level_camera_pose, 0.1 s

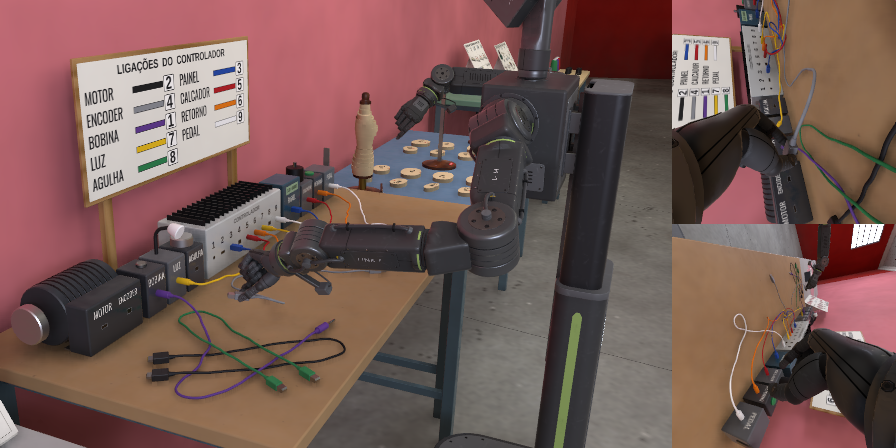R 195 428 2022, -55 81 18, -31 0 -95, 14, tips 12 21 104, 13 58 105, 6 36 62, -8 34 55, -18 33 50. L -160 564 1214, -70 70 -10, 17 3 -99, 4, tips 12 -28 104, 13 -50 105, 6 -38 53, -8 -36 47, -18 -35 43. Base. Camera 652, 1 33 94, 100 -2 0
R549607755445581518469500405014t500500500i500500500m500500500r500500500l500500500 L460641554430570490517503401004t500500500i500500500m500500500r500500500l500500500 B500500500

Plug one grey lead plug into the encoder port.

Ri500499500l501500499 L458641553429570494512503401000t501488496i502512496
